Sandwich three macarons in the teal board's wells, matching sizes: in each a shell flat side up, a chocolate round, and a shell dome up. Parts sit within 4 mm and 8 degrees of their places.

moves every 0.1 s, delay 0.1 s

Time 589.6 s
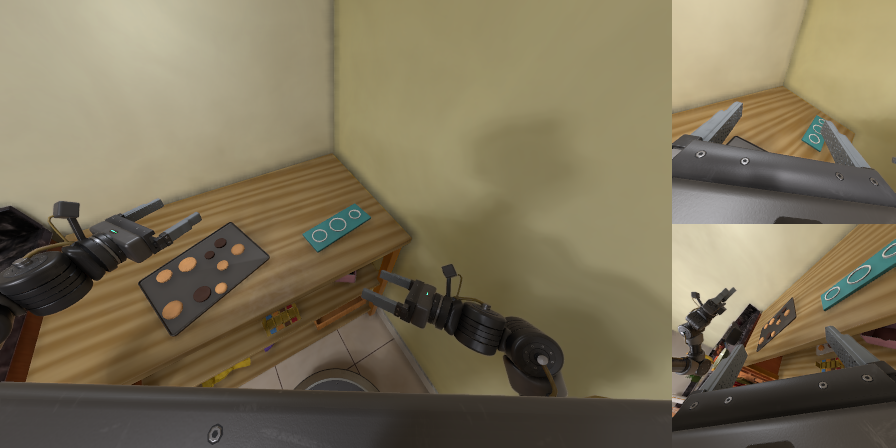C551 R526622307415517551550557565110e598639220 L417591337540523589592494460110e362605228

L499543506482491504460
L499542505482491504460
L498542505483492504469
L498541504483492505500
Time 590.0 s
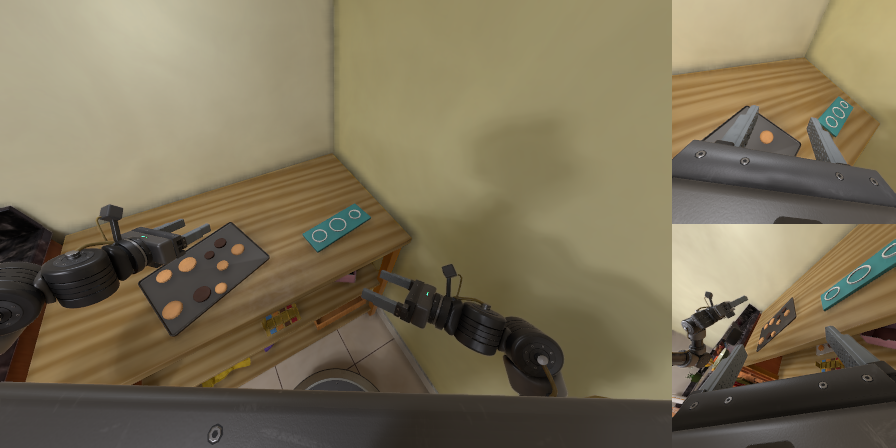C551 R526622307415517551550557565110e598639220 L417608339527546585596491474061e357598238

L498542503482491505500
L497541503482491505500
L498542502482491504500
L499542501482492504500e513499549
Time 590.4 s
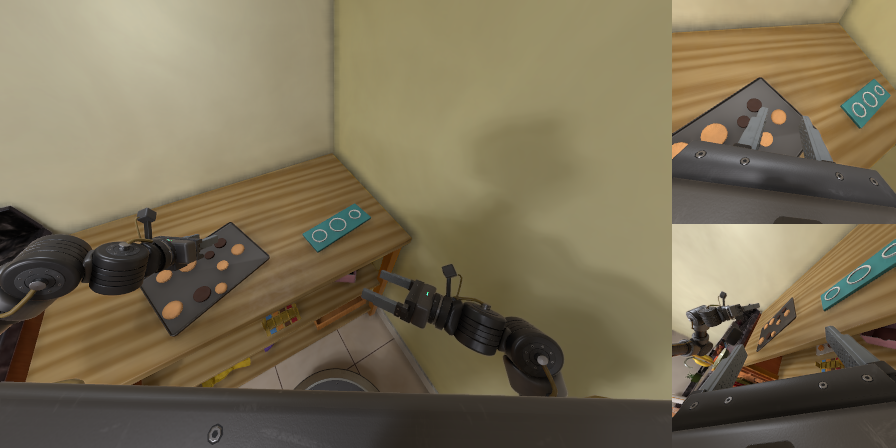C551 R526622307415517551550557565110e598639220 L416627341513568572599493489044e357593259

L499542500482491504500e514496549
L498540500483492504500e515495544
L499537499486493504500e513498533
L499532498490495503500e510500521
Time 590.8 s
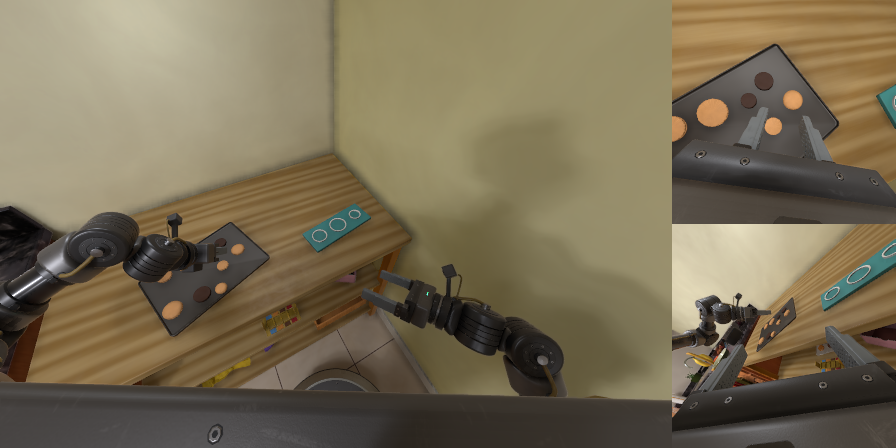C551 R526622307415517551550557565110e598639220 L416641341502582558600497500044e361592272

L499524498494498501500e505501507
L500516499e500501500
L500508499500500500500e499500497
hold
